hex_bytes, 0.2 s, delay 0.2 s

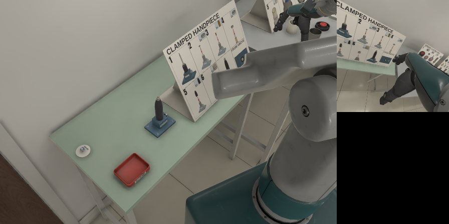R 359 538 731, 0 100 0, -42 0 91, 96, tips 15 -12 123, 24 105 124, 6 106 125, -10 40 67, -21 39 59. Base. Camera 864, -2 77 64, 100 3 0

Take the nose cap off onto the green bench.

809804909800800800000800800800800800800800800800800800800800800800800800800
